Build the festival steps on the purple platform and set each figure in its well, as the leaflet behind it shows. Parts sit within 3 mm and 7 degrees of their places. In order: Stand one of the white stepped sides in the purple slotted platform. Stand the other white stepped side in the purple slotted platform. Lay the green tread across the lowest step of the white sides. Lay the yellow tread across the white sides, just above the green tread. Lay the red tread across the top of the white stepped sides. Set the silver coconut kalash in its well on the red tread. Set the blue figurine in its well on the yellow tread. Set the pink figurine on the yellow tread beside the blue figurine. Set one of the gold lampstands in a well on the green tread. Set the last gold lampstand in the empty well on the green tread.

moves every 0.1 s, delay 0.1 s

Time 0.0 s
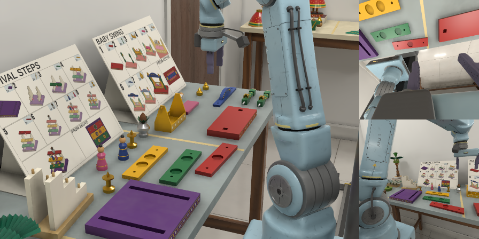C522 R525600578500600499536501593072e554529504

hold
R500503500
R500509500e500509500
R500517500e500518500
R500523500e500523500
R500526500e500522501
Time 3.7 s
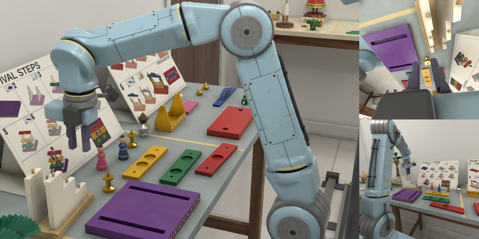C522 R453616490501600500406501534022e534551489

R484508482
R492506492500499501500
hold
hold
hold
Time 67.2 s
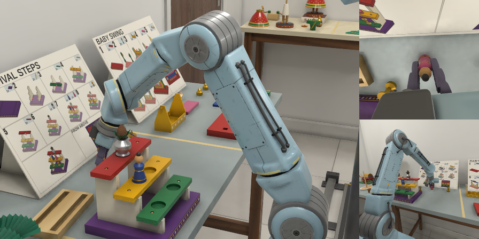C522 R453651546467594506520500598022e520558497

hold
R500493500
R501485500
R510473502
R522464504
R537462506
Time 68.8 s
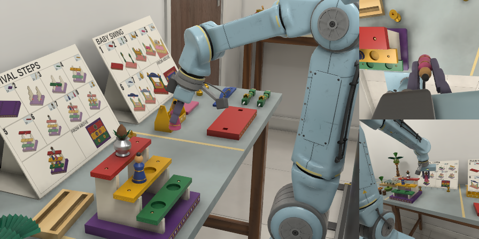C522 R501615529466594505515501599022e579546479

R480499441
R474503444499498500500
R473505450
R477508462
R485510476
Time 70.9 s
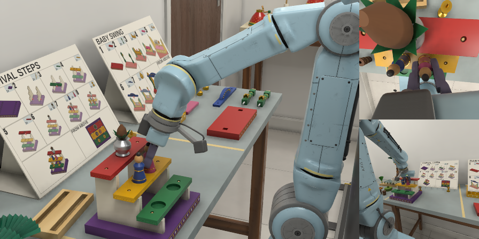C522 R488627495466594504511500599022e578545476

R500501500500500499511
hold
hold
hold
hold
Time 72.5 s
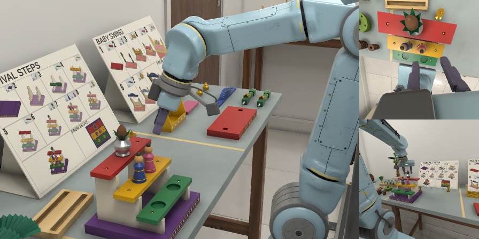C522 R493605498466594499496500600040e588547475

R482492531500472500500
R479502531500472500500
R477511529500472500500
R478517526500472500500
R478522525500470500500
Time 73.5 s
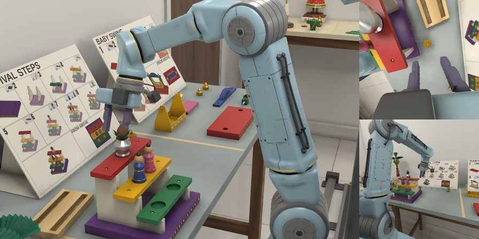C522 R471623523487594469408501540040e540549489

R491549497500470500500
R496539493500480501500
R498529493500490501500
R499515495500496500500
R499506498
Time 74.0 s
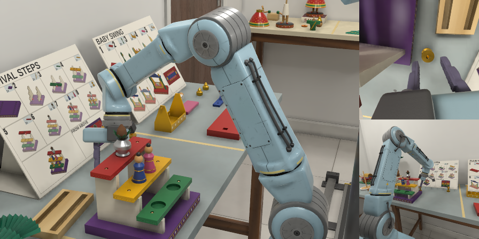C522 R467643521500594465400501503040e524556495

hold
hold
R501502499500501500500
R501506498
R500510496500501501500e496501496
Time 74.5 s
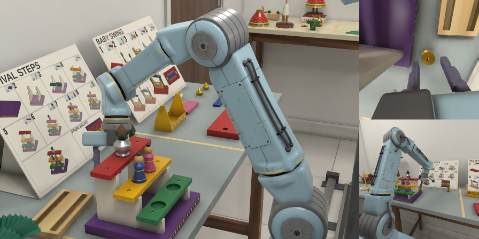C522 R468645521500594465400501503040e523556495

R498511496
R497509496
R496507498
hold
hold
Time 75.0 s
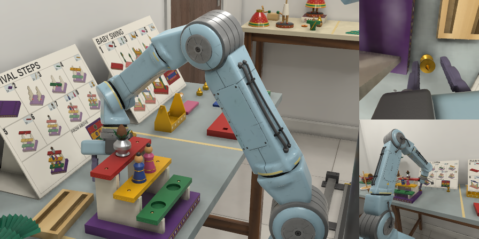C522 R466650519499594465400500503040e521557494

R500500500500500500460
hold
hold
hold
hold
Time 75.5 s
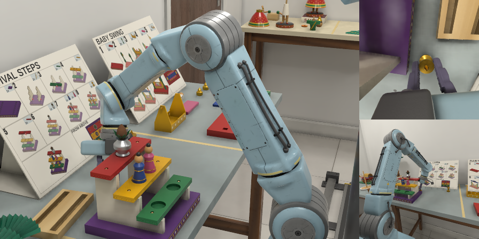C522 R466650519499594465400500503027e521557494

hold
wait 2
R500493500
R500483500500501500500
R500468500500507500500
R499456500500514500500
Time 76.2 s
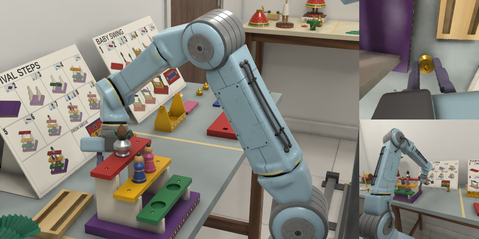C522 R466646519499594465400500504026e522556494

R499450501500524500500
R498450501500532500500
R498453500500534500500
R499452500500535500500
R501453498500535500500
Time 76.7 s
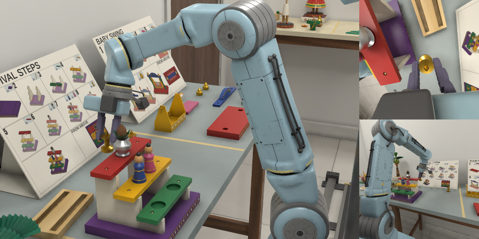C522 R465621520483594470413500548026e537550488

R502455495500535500500
R505458490500534500500
R508462487500532500500
R511468483500530500500
R513473479499529500500
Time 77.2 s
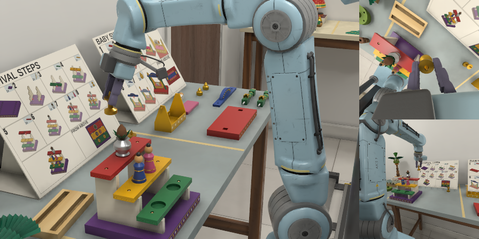C522 R467597516469594486458499591026e555546484

R515478476499529500500
R517484473500529500500
R519490470500529500500e528501491
R523498462500528500500e529502488
R526507457500526499500
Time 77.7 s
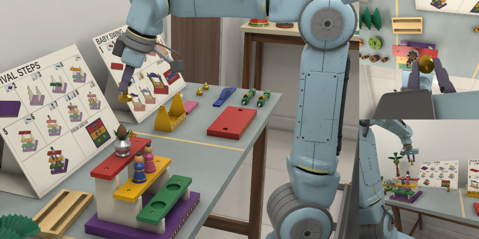C522 R476586502466594505512499599026e573545481

R528519454499517500500
R526532456499507500500
R522546463
R515555473
R508560485
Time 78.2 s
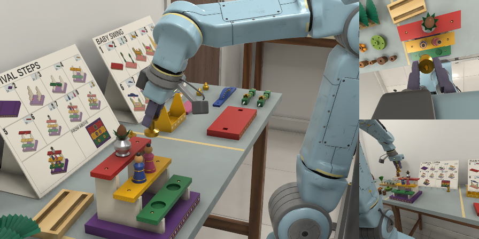C522 R490600480468594514537499593026e588547478

R503561494
R500550499
R500536500
R501519500
R500506500
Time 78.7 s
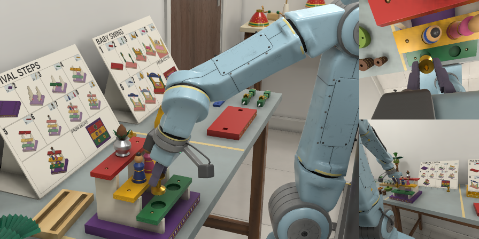C522 R492628476468594513537499593026e583546477

R500500500
hold
R500500500
R500504500
R499510500
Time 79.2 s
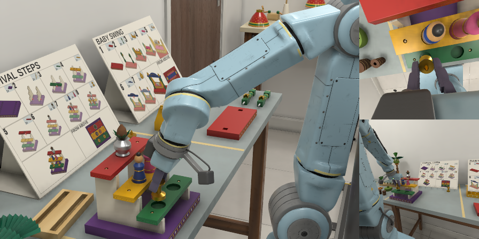C522 R492630476468594513537499593026e582546477

R499511500
R500509500
R501507500
R500507500
hold
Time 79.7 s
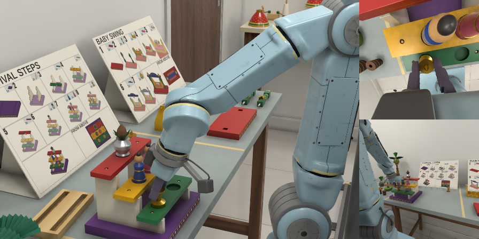C522 R492634476468594513537499593026e579546477

R500502500
hold
hold
R500501500500500500511
hold
hold
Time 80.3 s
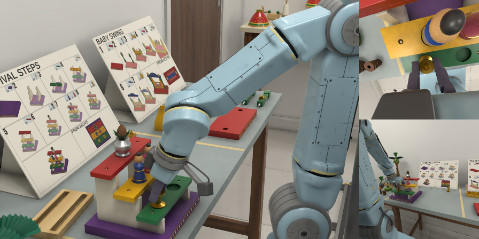C522 R492636476468594513537499593027e578546477

hold
hold
hold
R500497499
R501493498
R504486496
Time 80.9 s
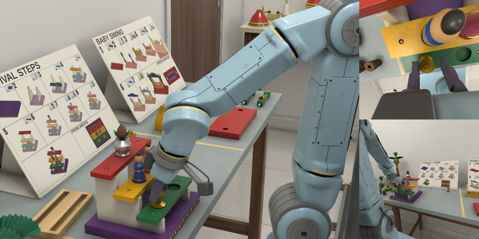C522 R492635476468594513537499593037e579546477

R508479497500500500503
R511470505
R513467516
R512473534
R508482550
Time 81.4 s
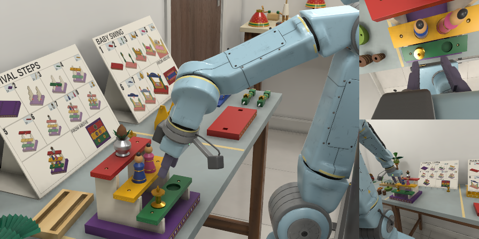C522 R497621480468594513536499593040e590548477

R503492559
R499498563
R494505564
R491508564
R488511561500501500500
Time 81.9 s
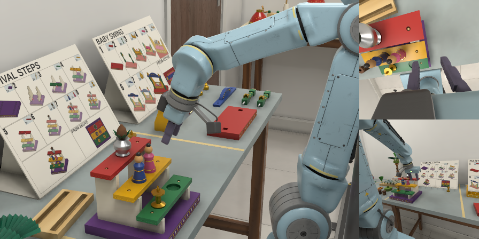C522 R497619512468594512536500593040e589547480

R486512561
R484515559
R482516559
R479518558
R477519558
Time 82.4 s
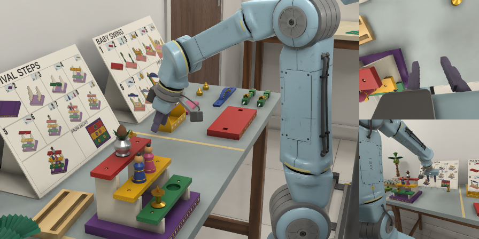C522 R488626544468594512537501593040e563545485

R476521557
R475523554500500500500
R473526549
R473527542
R479524530
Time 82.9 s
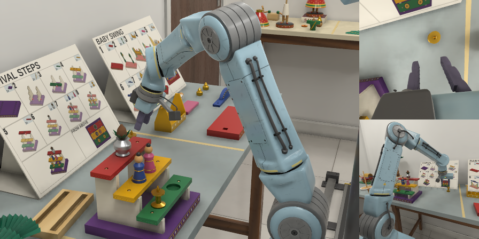C522 R475638572469594512537501593040e530554499

R486519517
R492511507
R497505502
hold
hold
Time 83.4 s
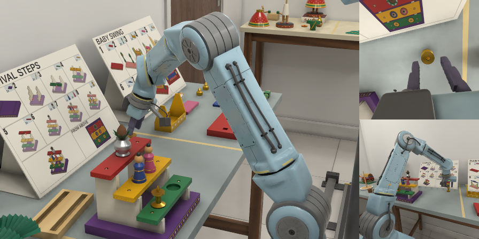C522 R470644578468594512537501593040e520561507

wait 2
R499503500500500499500
R497507501
R496511502
R497512503
R498509503
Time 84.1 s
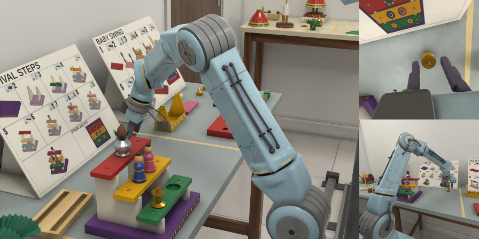C522 R469648579469594512537500593040e518562508

R499506504
R500503503
hold
hold
R500499500500500500460
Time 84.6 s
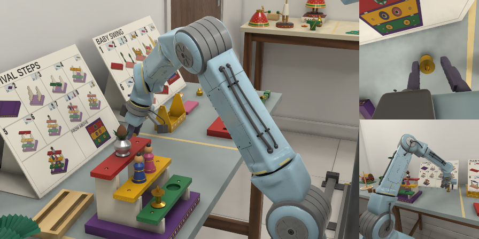C522 R468650580469594512537500593040e517563510

hold
R500500500
hold
hold
hold
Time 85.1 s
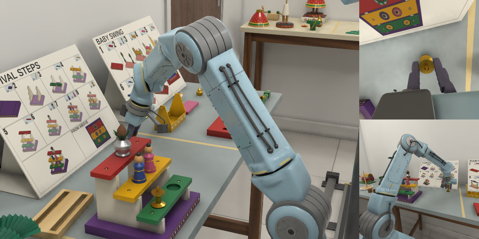C522 R468650580469594512537500593026e517563510

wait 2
R500494500
R502485500
R513475498
R527468494
R542469489e534478481
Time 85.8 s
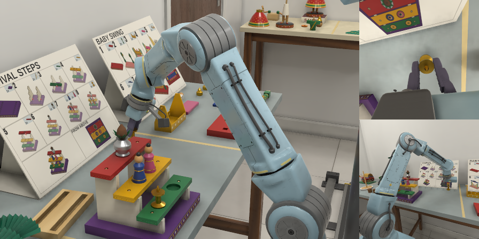C522 R470644580469594512537500593026e520561508

R552474484e540477478
R556479478
R556481473
R552485466
R548487460
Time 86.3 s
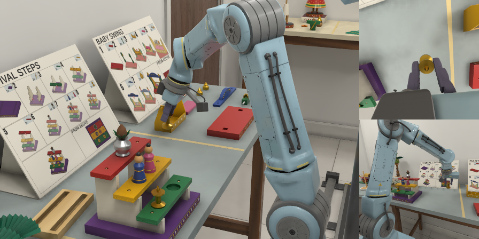C522 R497630571469594512537500593026e544549496

R541489454
R534491447
R522493441
R510495438500500500500
R498498438
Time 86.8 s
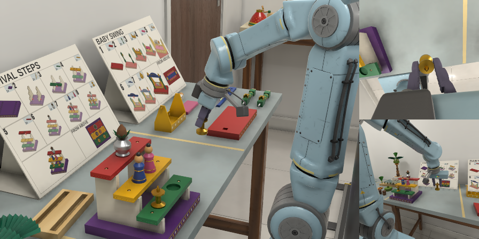C522 R518624544469594512537500593026e582546480

R489500438
R480502438500499500500
R474504442
R469507446
R467509449
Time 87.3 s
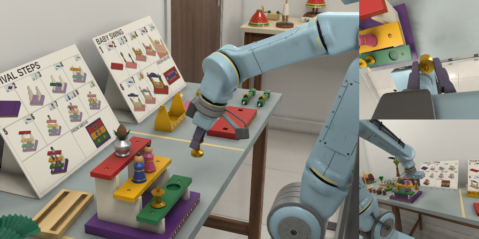C522 R512625512469594513537499593026e596549469

R473511462
R481511476
R489507488
hold
R499500499
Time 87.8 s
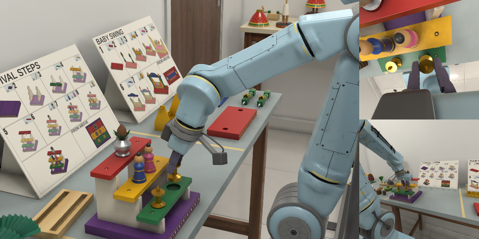C522 R500629495469594513537499593026e588548469

hold
R500501500
R500506500
R500511500
R500511500
R500508500
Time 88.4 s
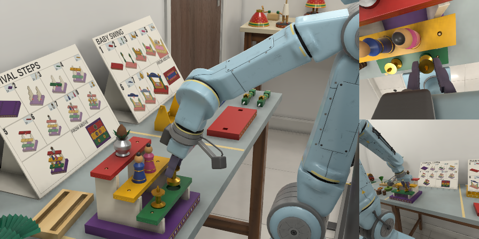C522 R500632494469594513536500593026e587547470

R500507500
R500507500
hold
R500501500
hold
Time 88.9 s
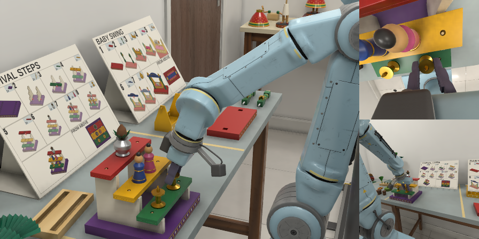C522 R500636495468594513536500593026e585547471

hold
R500501500499500500511
hold
hold
hold
hold
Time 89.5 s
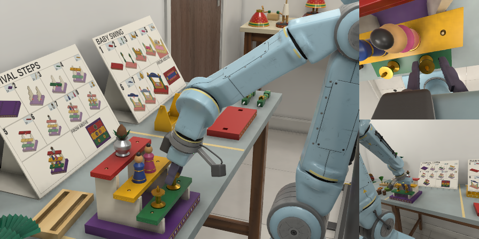C522 R500636495469594512536500593037e584547471

hold
R500497499
R501494497
R504486496
R507477496
R509464496
R510452496500500500534
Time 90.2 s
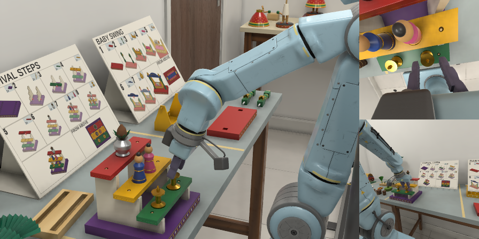C522 R501630493468594512537500593037e590548469

R506444498
R501444500
R497457501500500499500
R498471501
R498486501
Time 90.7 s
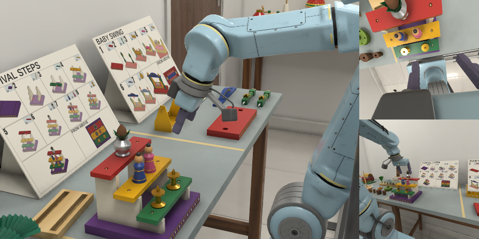C522 R504603492469594512537500593072e599551466

hold
hold
hold
hold
hold
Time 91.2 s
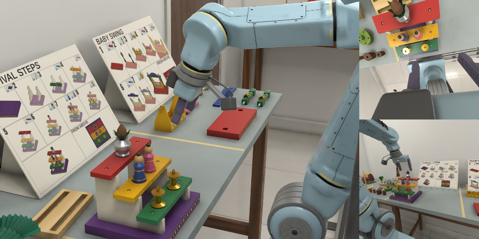C522 R503600493469594512537500593071e599551467

hold
hold
hold
hold
hold
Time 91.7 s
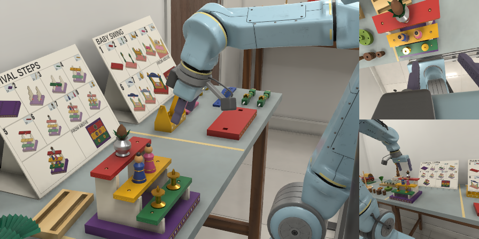C522 R503600493469594512537500593071e599551467

done
